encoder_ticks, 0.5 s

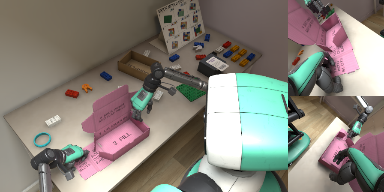R joints 55 41 -44 103 80 -89 -41, 462 -129 104, 0 -17 -99, 3 98 -17, 35, tips 15 22 125, 23 72 126, 6 71 125, -10 41 64, -21 39 59. L joints 48 48 -48 83 94 -68 -63, 510 199 -4, 0 -2 -100, -16 99 -2, 22, tips 17 -20 107, 17 -71 106, 6 -44 74, -10 -40 66, -21 -39 59. Torso joints 244. Base. Camera 8 378 945, 46 -51 -73, -70 -71 5
2671,2517,1543,3217,2961,1038,1577,35,15,22,125,23,72,126,6,71,125,-10,41,64,-21,39,59,2598,2591,1498,2995,3112,1273,1326,22,17,-20,107,17,-71,106,6,-44,74,-10,-40,66,-21,-39,59,244,0,0,2048

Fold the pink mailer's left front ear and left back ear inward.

2676,2509,1540,3208,2960,1035,1576,35,15,22,125,23,72,126,6,72,125,-10,40,66,-21,39,60,2594,2582,1488,2979,3102,1276,1318,28,16,-20,107,15,-82,113,6,-43,75,-10,-41,66,-21,-39,60,243,0,0,2048
